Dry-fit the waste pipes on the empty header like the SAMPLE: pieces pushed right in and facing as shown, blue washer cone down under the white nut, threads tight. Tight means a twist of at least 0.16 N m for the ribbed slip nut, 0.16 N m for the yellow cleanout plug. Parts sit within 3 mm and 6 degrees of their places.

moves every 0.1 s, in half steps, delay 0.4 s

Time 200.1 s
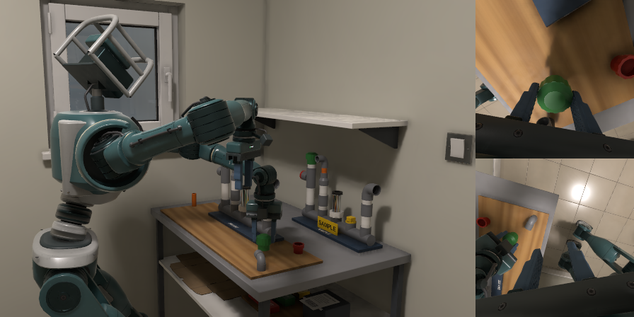C509 R506572557500600500447500415039e488520484 L524621598501600500597499478048e462550639

L449424588e455442598
L444440600500502500500e445456605
L442452607e438468600
L444458610500502503500
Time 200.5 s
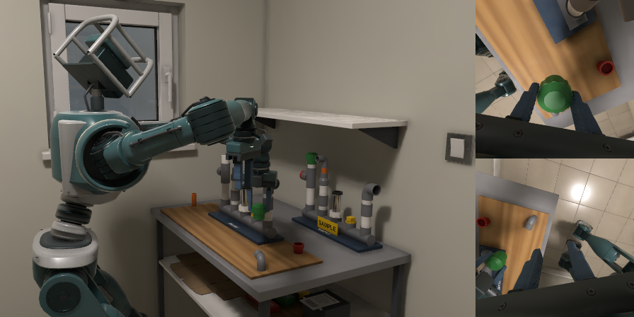C509 R506572557500600500447500415039e488520484 L518598608500600500597500477048e458536655

L448458612
L452456614
L456456616
L462458619501502502500
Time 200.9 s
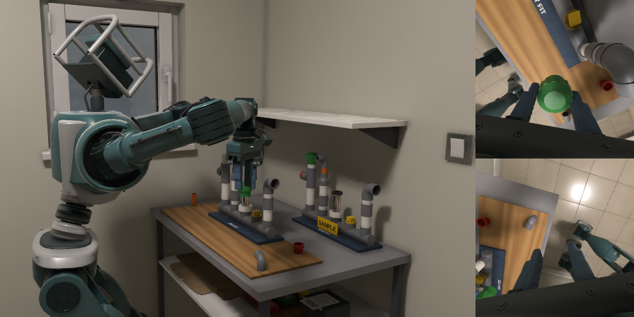C509 R506572557500600500447500415039e488520484 L506586630501600500597499475048e445528676

L468458619
L474456621500502500500e442492536
L480456622e450488527
L483458622
